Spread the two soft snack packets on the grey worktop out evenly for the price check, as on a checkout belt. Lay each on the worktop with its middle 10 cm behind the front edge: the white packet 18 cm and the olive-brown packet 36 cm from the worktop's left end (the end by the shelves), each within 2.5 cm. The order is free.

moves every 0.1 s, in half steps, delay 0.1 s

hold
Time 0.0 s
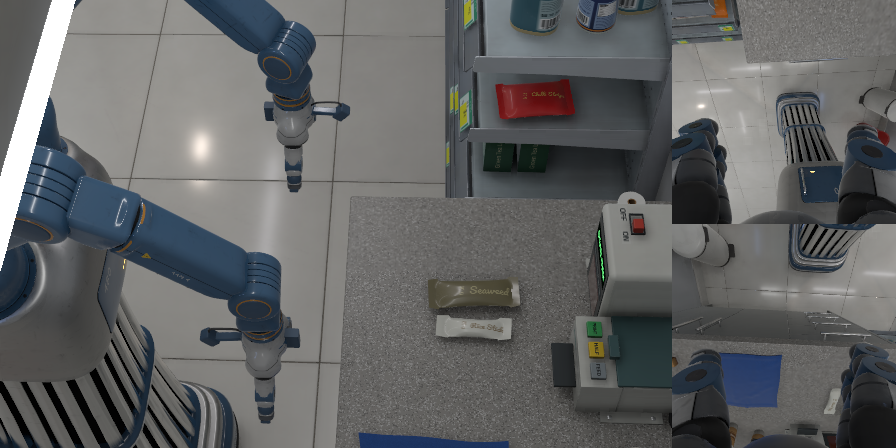C554 R464863450500600500505500600115t500428616i515570617m485570617e404760452 L473853546500600500495500400115t500572616i515429617m485429617e411757569

R500498500 L500498500
hold
Re494506500 Le496506501
Re492510500 Le493510502
Re489510501 L498498500e491512504
Re489512501 L498496500e491514504
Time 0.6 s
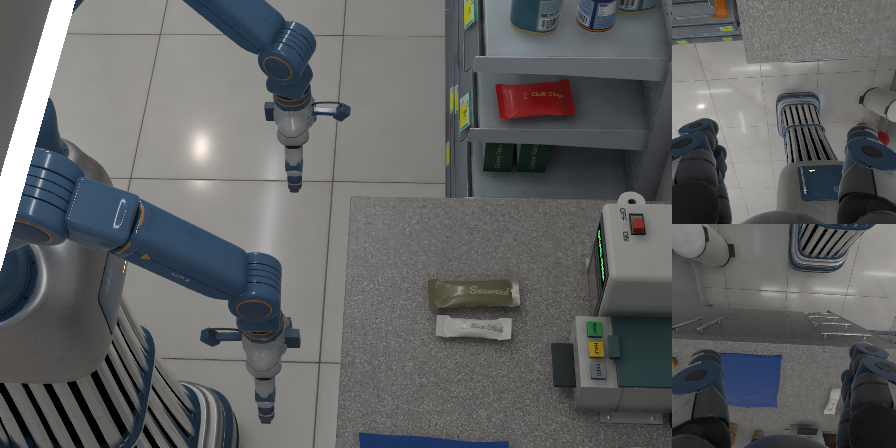C554 R464863450500600500505500600115t500428616i515570617m485570617e403761452 L473853546500600500495500400115t500572616i515429617m485429617e410759569

R498498500e487516501 Le489518503
Re485518500 Le489520503
Re485520500 Le489524503
Re484524500 Le487526503
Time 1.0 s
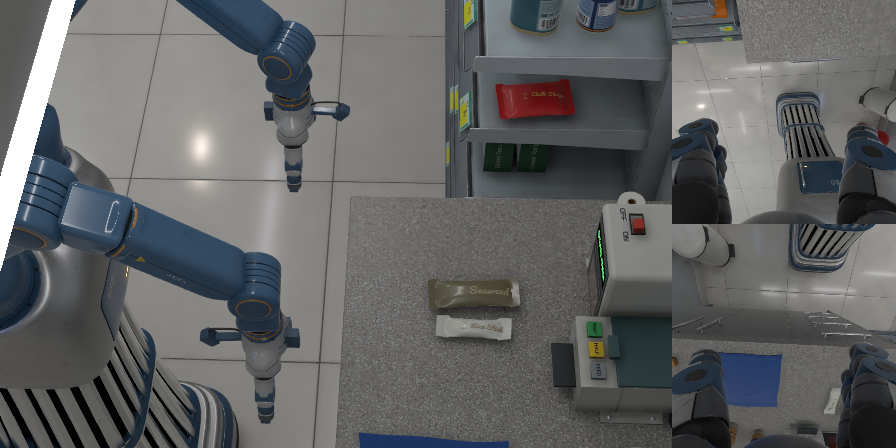C554 R464863450500600500505500600115t500428616i515570617m485570617e400765452 L473852546500600500495500400115t500572616i515429617m485429617e408763570

Re484526500 Le487528503
Re483528502 Le487530503
Re483530502 Le487532503
Re483530502 Le489534503
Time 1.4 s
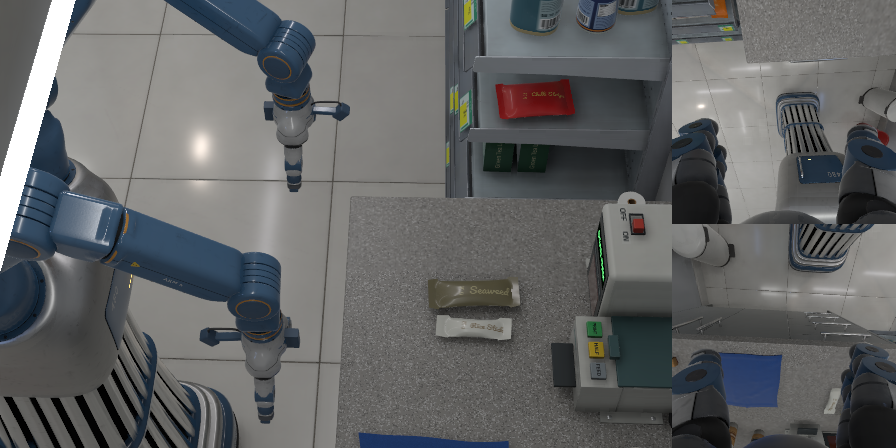C554 R464863450500600500505500600115t500428616i515570617m485570617e396771452 L473852546500600500495500400115t500572616i515429617m485429617e405770571

R500498502e485530500 Le489534503
Re485530500 Le489534503
Re487532501 Le491534502
Re487532501 Le491534502
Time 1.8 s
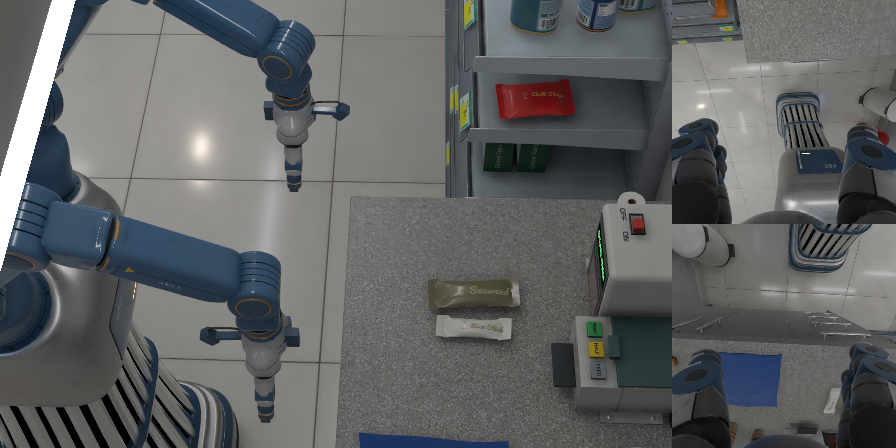C554 R464863450500600500505500600115t500428616i515570617m485570617e393778452 L473852546500600500495500400115t500572616i515429617m485429617e402777571

R500500500e487532501 Le492534500
Re489534501 Le492536500
Re489534501 Le494538500
Re489534501 Le494538500
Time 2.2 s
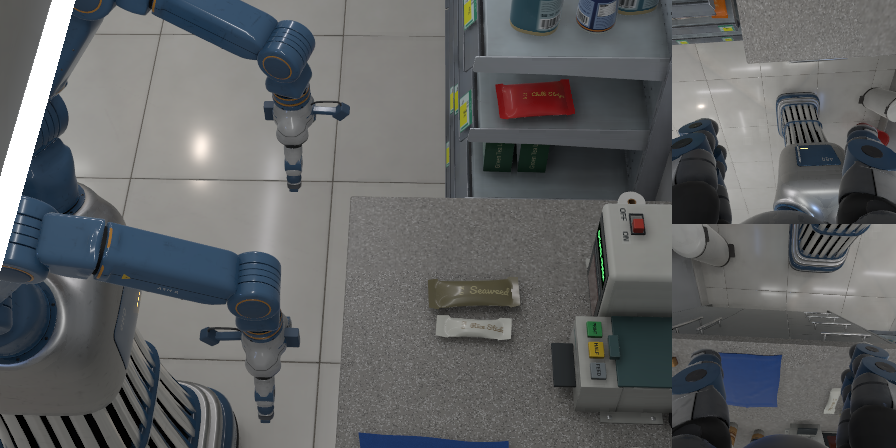C554 R464863450500600500505500600115t500428616i515570617m485570617e390786453 L473852546500600500495500400115t500572616i515429617m485429617e401785571

Re491536502 L500500500e496538499
Re493534502 Le496536499
R500500500e494528500 Le497530497
Re496522501 Le499524498
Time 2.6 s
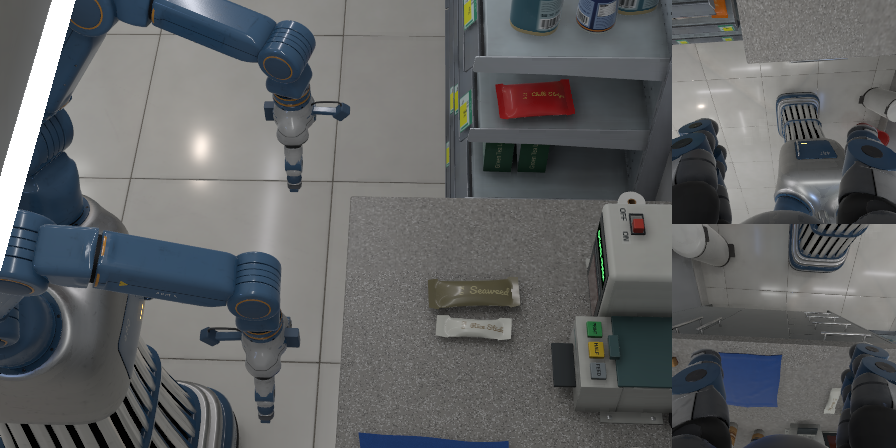C554 R464863450500600500505500600115t500428616i515570617m485570617e388793453 L473852546500600500495500400115t500572616i515429617m485429617e400793571

Re498518501 Le498520500
hold
Re498510500 L500502500e500510500
R500502500 Le500510500
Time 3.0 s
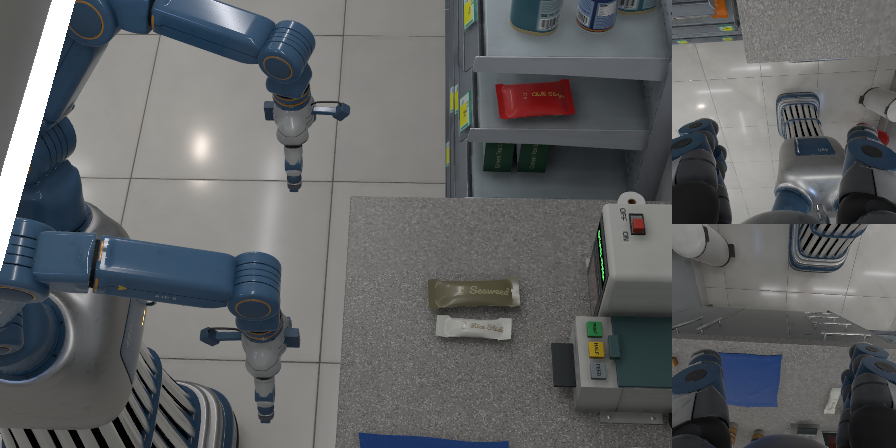C554 R464863450500600500505500600115t500428616i515570617m485570617e388796453 L473852546500600500495500400115t500572616i515429617m485429617e399796571

hold
hold
hold
hold
R499500498 L507508496501502496500t500495500i500506500m500506500
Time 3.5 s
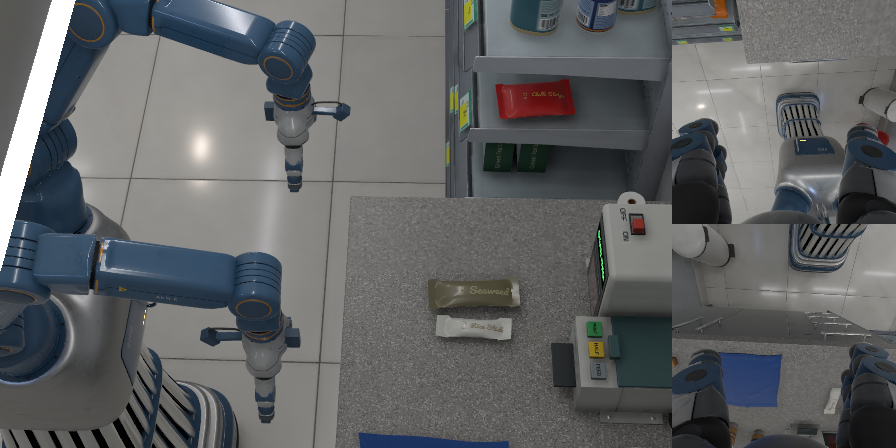C554 R464863450500600500505500600115t500428616i515570617m485570617e388796453 L473852546500600500495500400115t500572616i515429617m485429617e400797571

L519516488501504490500t500489500i500511500m500511500
R499500496 L532524481500508485500t500488500i500512500m500512500
R498500493 L538532479501510482500t500489499i500510499m500510499
R498500491 L545538477502510478500t500490499i500510499m500510499
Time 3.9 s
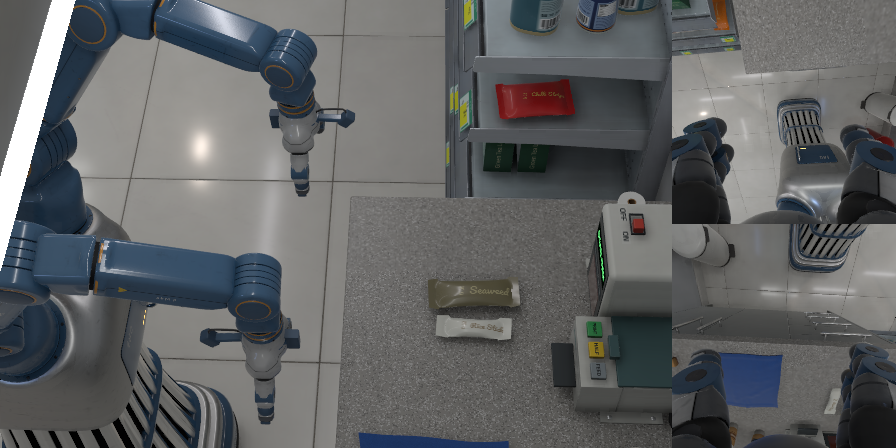C554 R464863449500600500505500600115t500428616i515570617m485570617e388796453 L477856544506600500491501400102t500563616i515439618m485439618e401797570

R498500491 L548538473500510475500t500489500i500511500m500511500
R498500491 L549538471500512475500t500488500i500512500m500512500
R498498491 L551540472500512475500t500488500i500512500m500512500
R500498492 L551540472500512475500t500488500i500512500m500512500
